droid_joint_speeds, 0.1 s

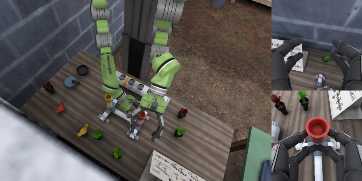R joints -39 5 39 53 60 -80 58, 450 280 968, 2 73 -68, 100 -3 0, 36, tips 19 -24 147, 18 28 147, -18 7 141, -18 -5 141. L joints 20 -20 87 69 41 -103 114, 605 348 1248, 78 12 -62, 15 -99 0, 66, tips 18 41 147, 18 -41 147, -18 -41 146, -18 41 147. Torso joints 812. Base. Camera 771 351 1825, -46 -17 -87, -47 88 8

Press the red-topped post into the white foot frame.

[0.00, 0.00, 0.00, 0.00, 0.00, 0.00, 0.00, 0.71, 0.000, -0.063, 0.010, 0.000, 0.092, 0.011, 0.000, 0.032, 0.002, 0.000, -0.032, 0.001, 0.00, 0.00, 0.00, 0.00, 0.00, 0.00, 0.00, 0.47, 0.000, 0.000, 0.000, 0.000, 0.000, 0.000, 0.000, 0.000, 0.000, 0.000, 0.000, 0.000, 0.000, 0.000, 0.000, 0.00]
